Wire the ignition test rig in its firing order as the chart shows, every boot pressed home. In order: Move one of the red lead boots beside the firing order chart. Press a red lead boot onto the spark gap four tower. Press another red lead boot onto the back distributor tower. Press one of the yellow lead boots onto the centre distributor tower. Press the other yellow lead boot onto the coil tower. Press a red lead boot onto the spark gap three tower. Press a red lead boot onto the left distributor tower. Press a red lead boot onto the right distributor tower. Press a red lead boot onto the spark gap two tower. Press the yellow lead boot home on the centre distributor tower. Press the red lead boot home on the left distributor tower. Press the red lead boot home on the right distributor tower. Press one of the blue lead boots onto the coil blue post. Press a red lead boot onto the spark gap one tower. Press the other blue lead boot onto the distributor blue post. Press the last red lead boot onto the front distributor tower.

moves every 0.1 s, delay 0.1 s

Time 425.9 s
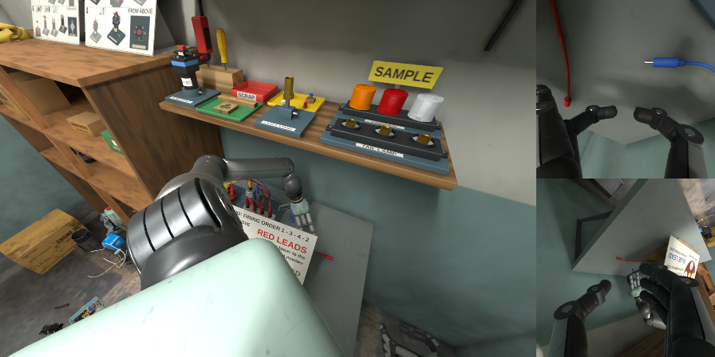C542 R582653271474567569405492471040t500470645i523528647m500528647r477528647e581620152 L543687380533594487504512599020t500520629i523399631m500482630r477398629e458592359 E561543

L492500503505518504500
L492500504504518503500
L491500504503518503500
L492499503503516503500
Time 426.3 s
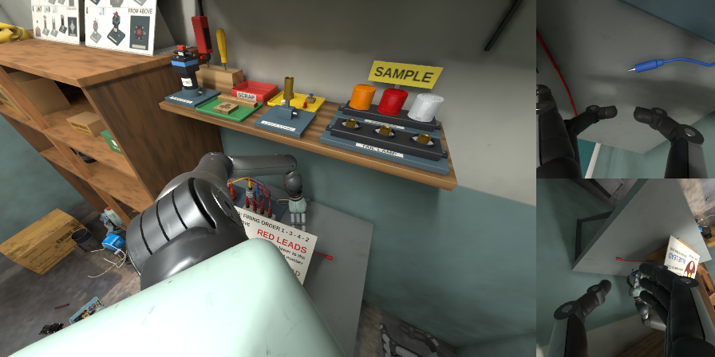C542 R582653271474567569405492471040t500470645i523528647m500528647r477528647e581620152 L540688382524596485530507595020t500520629i523399631m500482630r477398629e463591360 E561543

L493499502503514503500
L494499501502512502500
L496498501501509502500
hold
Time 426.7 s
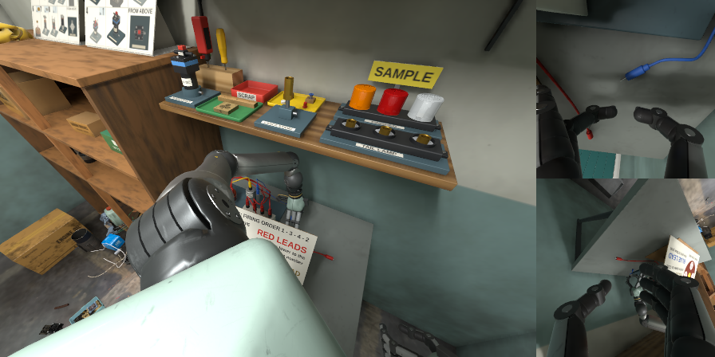C542 R582653271474567569405492471040t500470645i523528647m500528647r477528647e581620152 L537688384518597484548505587020t500520629i523399631m500482630r477398629e465590361 E561543

L499499499
L499499498500500500500
hold
L499500499
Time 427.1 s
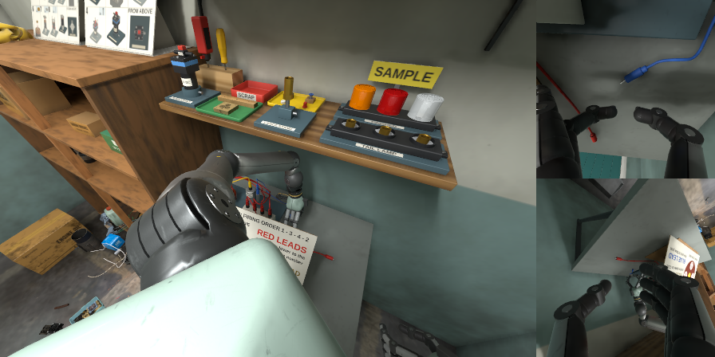C542 R582653271474567569405492471040t500470645i523528647m500528647r477528647e581620152 L536688384517597484550505586020t500520629i523399631m500482630r477398629e466590361 E561543

L496505502499504502500
L493510506498508503500
L491513510497510504500
L490516510496510505500
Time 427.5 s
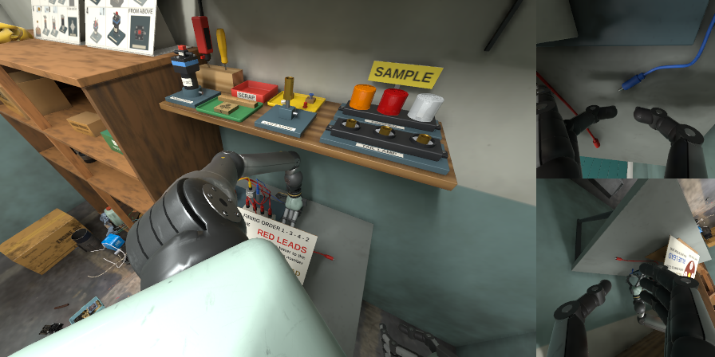C542 R582653271474567569405492471040t500470645i523528647m500528647r477528647e581620152 L534692387511597480558510581020t500520629i523399631m500482630r477398629e473592361 E561543

L492514507497509504500
L494512504499506502500
L496510501500503501500
L498507499
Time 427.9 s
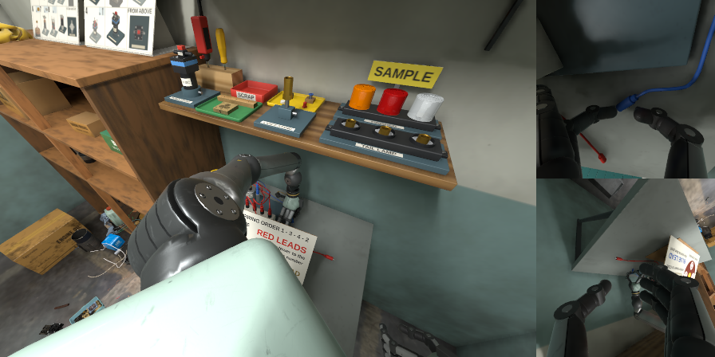C542 R582653271474567569405492471040t500470645i523528647m500528647r477528647e581620152 L531699389505597475565515574020t500520629i523399631m500482630r477398629e484594359 E561543

L499503499
hold
hold
hold
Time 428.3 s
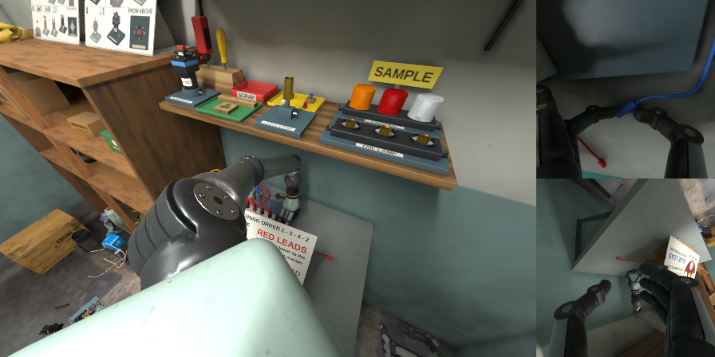C542 R582653271474567569405492471040t500470645i523528647m500528647r477528647e581620152 L531700389505597476565515574020t500520629i523399631m500482630r477398629e485594359 E561543

L499500498
L499501498
L500501498
Lt500500501
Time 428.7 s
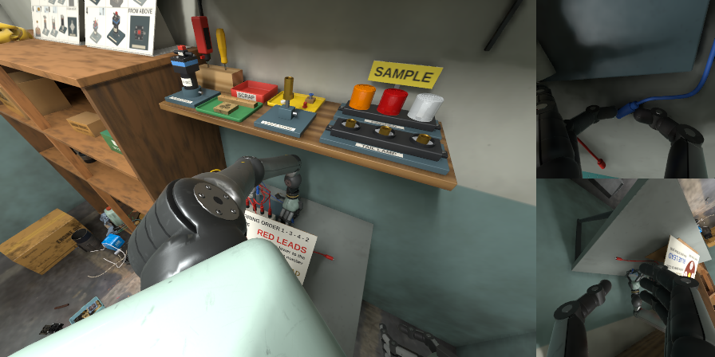C542 R582653271474567569405492471040t500470645i523528647m500528647r477528647e581620152 L531700389505597476565515574020t500519628i523399631m500482630r477398629e485595359 E561543

L499500498
hold
Lt500501502
hold
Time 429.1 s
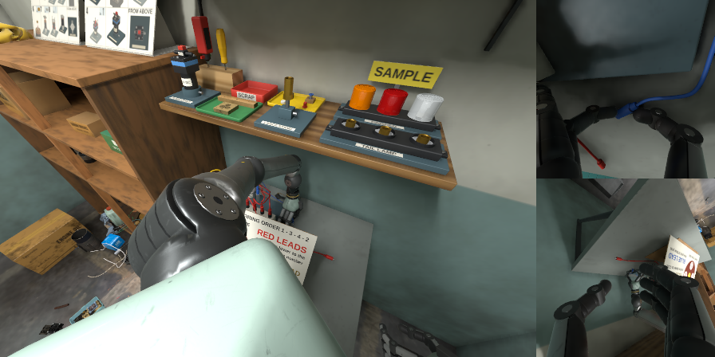C542 R582653271474567569405492471040t500470645i523528647m500528647r477528647e581620152 L531700390505597476565515574019t500519628i523399631m500482630r477398629e485594359 E561543

Lt500498501m500503500
L499501498t500496501m500504501
L499502498m500504500
Lt500497501m500505500
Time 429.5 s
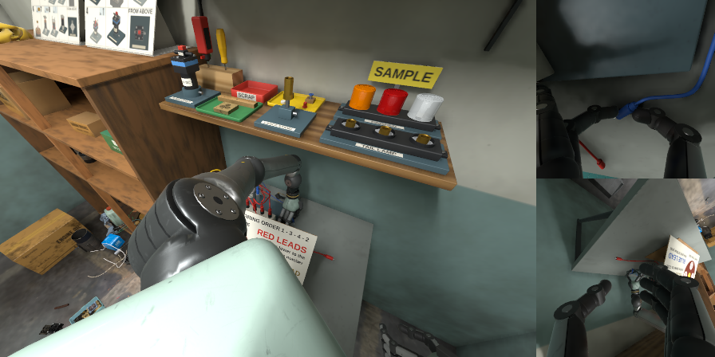C542 R582653271474567569405492471040t500470645i523528647m500528647r477528647e581620152 L531700390506597476565515574014t500516628i523399631m500484631r477398629e486595359 E561543

Lt500498501m500499500
Lt500501500i500499499m500504498
Lt500494496i500501501m500514492r500503503
Lt500489492i500504503m500523484r500506505
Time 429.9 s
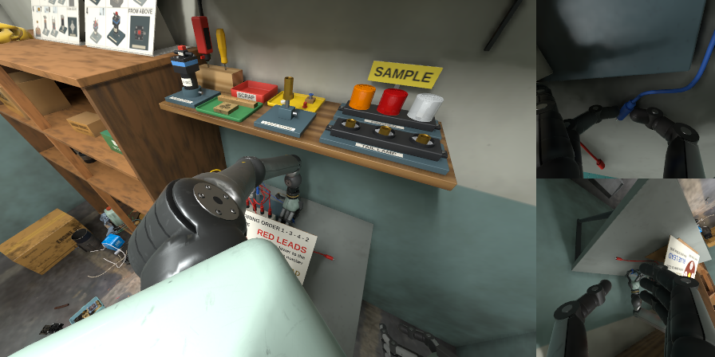C542 R582653271474567569405492471040t500470645i523528647m500528647r477528647e581620152 L531701390506597476565515574010t500515627i523399631m500487630r477398630e486595359 E561543

L498500497t500486492i500507506m500523484r500506505
L499496498t500486493i500507506m500523485r500506505
L499492498t500489495i500506505m500519488r500506505
L500488498t500493497i500507505m500514492r500507505
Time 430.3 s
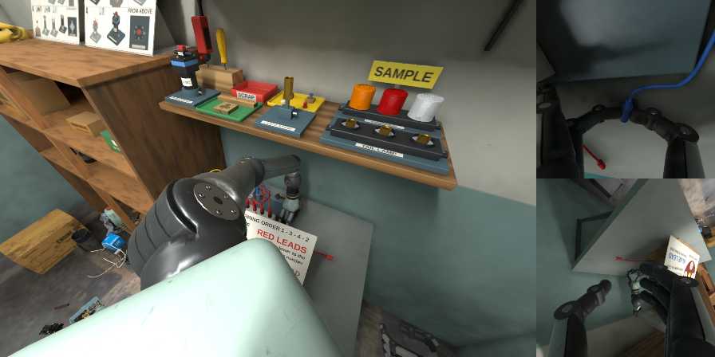C542 R582653271474567569405492471040t500470645i523528647m500528647r477528647e581620152 L531700389505597476565515574006t500513627i523406637m500489630r477405635e485594359 E561543

L499486498t500495498i500506504m500510494r500507505
L500483498r500507504
L499485499r500507504
Li500502501
